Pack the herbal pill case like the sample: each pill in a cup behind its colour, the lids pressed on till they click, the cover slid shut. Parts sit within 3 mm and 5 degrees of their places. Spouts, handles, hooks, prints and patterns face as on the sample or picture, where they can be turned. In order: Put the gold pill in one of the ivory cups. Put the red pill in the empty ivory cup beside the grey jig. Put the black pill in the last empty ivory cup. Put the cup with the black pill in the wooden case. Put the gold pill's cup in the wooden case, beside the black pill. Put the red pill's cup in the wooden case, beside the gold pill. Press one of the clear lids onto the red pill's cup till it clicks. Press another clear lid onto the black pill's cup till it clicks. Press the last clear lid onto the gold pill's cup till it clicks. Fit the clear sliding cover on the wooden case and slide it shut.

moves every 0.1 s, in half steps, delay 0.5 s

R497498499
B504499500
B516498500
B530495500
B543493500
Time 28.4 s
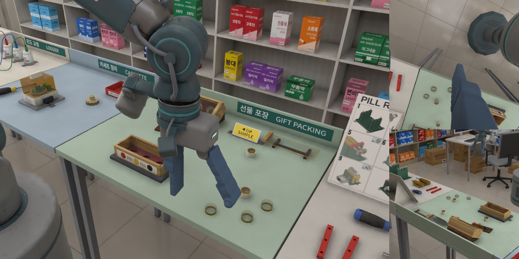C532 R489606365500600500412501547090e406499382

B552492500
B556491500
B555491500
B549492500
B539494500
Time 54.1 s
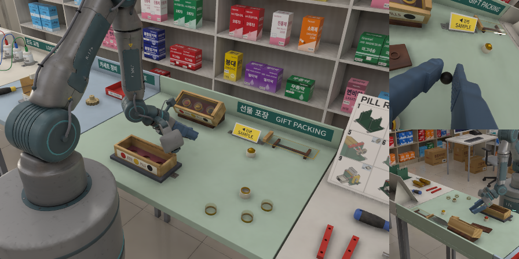C532 R499670510577558528545484412020e444538482

R559496411499500498500
R560496413
R560496413
R559496415
R553496422500500500500
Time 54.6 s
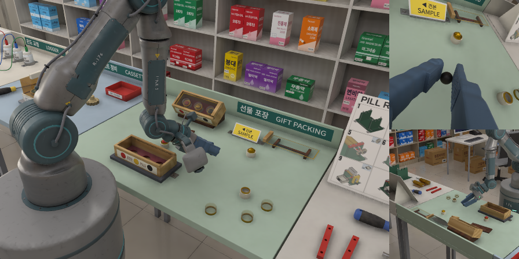C532 R515669488576558529545484412020e463538464

R540496441
R524496461
R510496483
hold
R497498499
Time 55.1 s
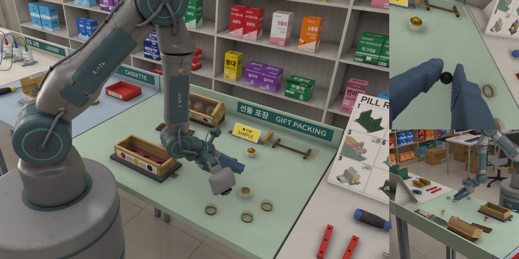C532 R535669462577557529546483413020e475538440

hold
hold
hold
R496496500
hold
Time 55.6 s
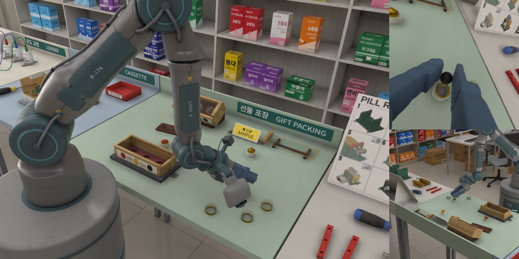C532 R541669453576558529546483413020e477538432

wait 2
R494508492
R490520482
R490526482
R492524491
R497514497
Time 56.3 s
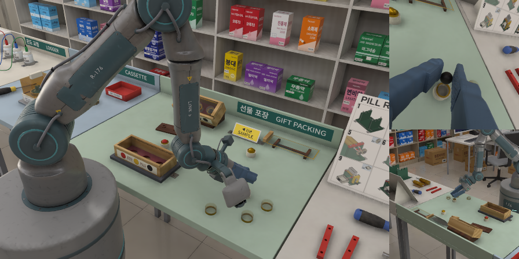C532 R541669453577557529546483413020e477538432

R497504499500500500506
hold
hold
hold
hold
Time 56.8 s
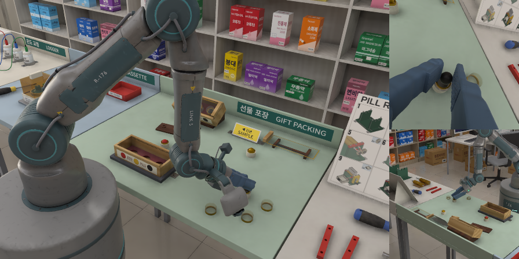C532 R540674450577557529546483413020e482543430

hold
R492488497
R485480496497500503517
R486482493490500513500
R490490493484500522500
R496496495482500528500
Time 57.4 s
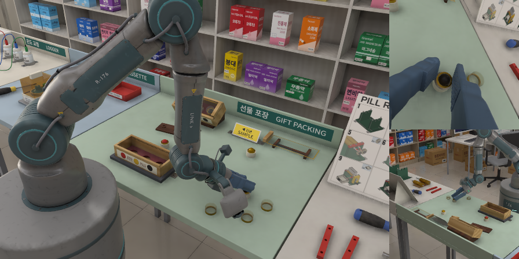C532 R540675450576558529546483413026e483544430

R498500495482502530500
R499500494483502531500
R498500495484502533500
R498502495487502534500
R498502495487502534500
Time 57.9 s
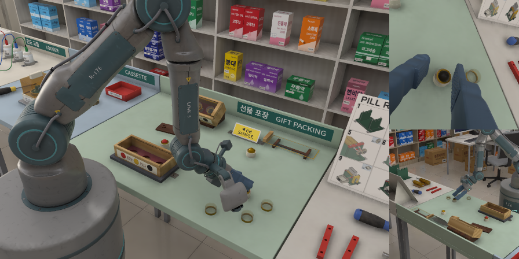C532 R538673449571566525547481414043e476537430

R498502495488502533500
R497502497491502534500
R497502497494504535500
R496500495494504535500
R496500495495504533500
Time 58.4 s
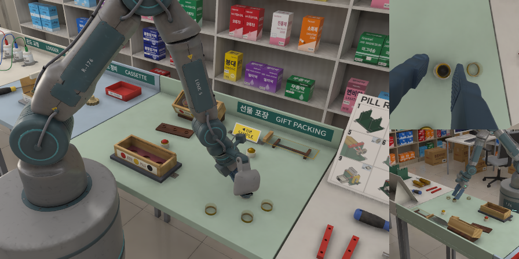C532 R538673447549586512551483416043e469531432

R497500497496502530500
R499498498497502523500
R499498498498502516500
hold
hold
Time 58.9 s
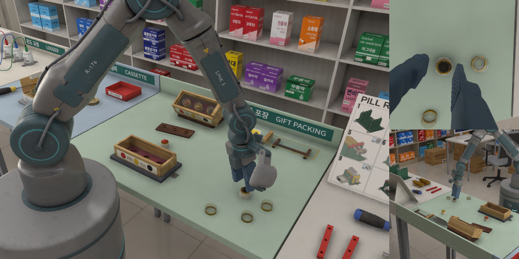C532 R538674446519598503553492416043e472534434

hold
R497506499
R497518497
R497526497
R497528499
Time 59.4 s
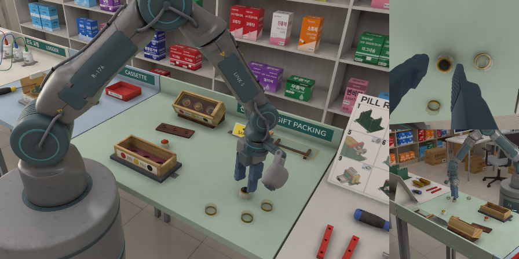C532 R538675446500600500552500415043e477539434

R497526499
R497518499
R496508502
R495500504
hold
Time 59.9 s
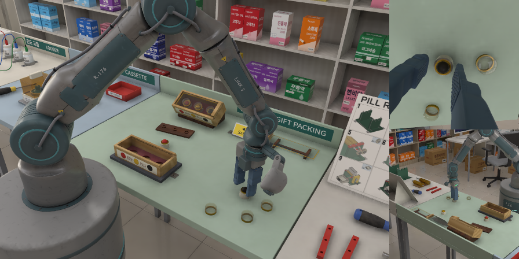C532 R538679446500600500552500415043e479541434

hold
R497498499500500500485
hold
hold
hold
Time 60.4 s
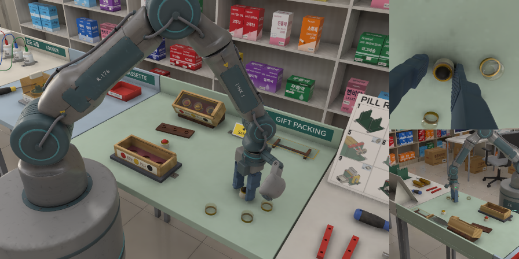C532 R538683446500600500552500415043e481543435

hold
R497496499500500500494
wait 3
R497482499
R493466503
R474454511500498500500
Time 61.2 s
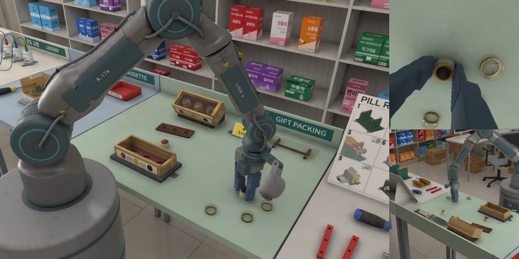C532 R538683446500600500552500415033e481543435

R453450523500494500500
R436458534500486500500
R425472539500476500500
R422486541501470502500
R422490541501466502500
R422492541501464502500
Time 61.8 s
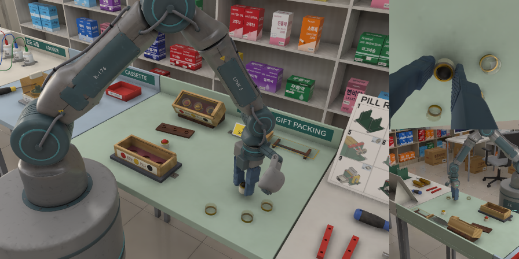C532 R536678447500600500553500415033e477539435

R422490541503466501500
R422490541503466501500
R422492541500466500500
R422492541500466500500
R422492541501466502500
